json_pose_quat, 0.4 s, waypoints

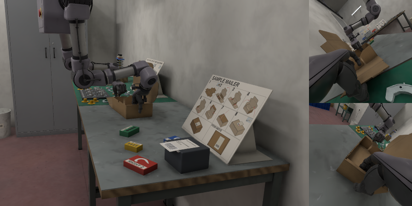R 370 -118 48, 3 2 -100, 0 100 2, 32, tips 15 23 124, 23 70 125, 5 70 125, -11 40 66, -27 37 59. L 389 235 39, 0 -48 -88, 1 88 -48, 33, tips 15 -13 112, 24 -79 113, 5 -43 74, -11 -40 66, -27 -37 60. Base. Camera -214 -1432 420, 45 86 -23, 89 -46 3
{"right": {"position": [0.370, -0.118, 0.048], "rotation": [0.015, 0.002, 1.000, 0.008], "gripper": 0.032, "thumb": [0.015, 0.023, 0.124], "index": [0.023, 0.070, 0.125], "middle": [0.005, 0.070, 0.125], "ring": [-0.011, 0.040, 0.066], "little": [-0.027, 0.037, 0.059]}, "left": {"position": [0.389, 0.235, 0.039], "rotation": [0.001, -0.005, -0.969, 0.247], "gripper": 0.033, "thumb": [0.015, -0.013, 0.112], "index": [0.024, -0.079, 0.113], "middle": [0.005, -0.043, 0.074], "ring": [-0.011, -0.040, 0.066], "little": [-0.027, -0.037, 0.060]}, "base": [0.000, 0.000, 0.000]}

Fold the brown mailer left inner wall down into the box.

{"right": {"position": [0.366, -0.118, 0.037], "rotation": [0.001, 0.001, 1.000, 0.005], "ring": [-0.011, 0.041, 0.073]}, "left": {"position": [0.388, 0.207, 0.071], "rotation": [0.003, -0.005, -0.966, 0.259], "gripper": 0.031, "thumb": [0.015, -0.015, 0.112], "little": [-0.027, -0.038, 0.060]}}
